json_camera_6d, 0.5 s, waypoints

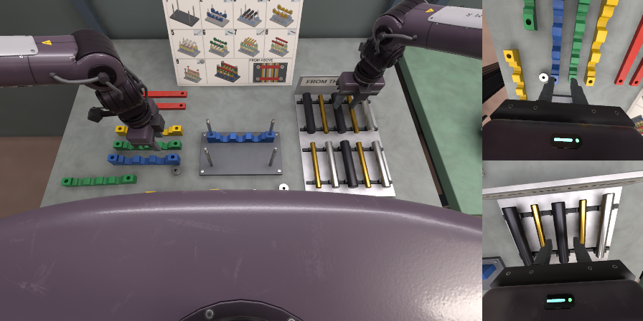R 331 -179 717, -1 37 93, 100 0 1, 42. L -235 -55 629, 0 37 93, 0 -93 37, 32. Base. Head 0 68. Camera 664, 0 -37 -93
{"right": {"position": [0.331, -0.179, 0.717], "rotation": [-0.005, -0.928, 0.372, 1.000, -0.002, 0.008], "gripper": 0.042}, "left": {"position": [-0.235, -0.055, 0.629], "rotation": [-1.000, 0.004, -0.001, -0.004, -0.928, 0.373], "gripper": 0.032}, "base": [0.000, 0.000, 0.000], "head": [-0.001, 1.185]}

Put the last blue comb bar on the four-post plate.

{"right": {"position": [0.331, -0.179, 0.716], "rotation": [-0.005, -0.928, 0.371, 1.000, -0.002, 0.007], "gripper": 0.042}, "left": {"position": [-0.328, -0.016, 0.665], "rotation": [-1.000, 0.011, 0.001, -0.010, -0.927, 0.375], "gripper": 0.032}, "base": [0.000, 0.000, 0.000], "head": [-0.001, 1.185]}
